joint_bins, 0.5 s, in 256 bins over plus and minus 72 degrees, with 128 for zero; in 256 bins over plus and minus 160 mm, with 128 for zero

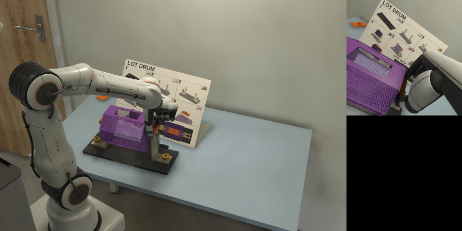R joints 10 -11 133 31 33 -58, 521 15 170, 1 9 -100, 98 20 3, 28, tips 21 32 177, 21 99 178, 9 64 89, -14 61 80, -31 59 72. Torso joints 414. Base. Camera -487 -734 1116, 68 45 -58, 56 -83 1

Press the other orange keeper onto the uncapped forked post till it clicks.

128 129 129 130 127 127 24 128 128 128 128 128 128 128 128 128 128 128 128 128 128 128 128 128 128 128
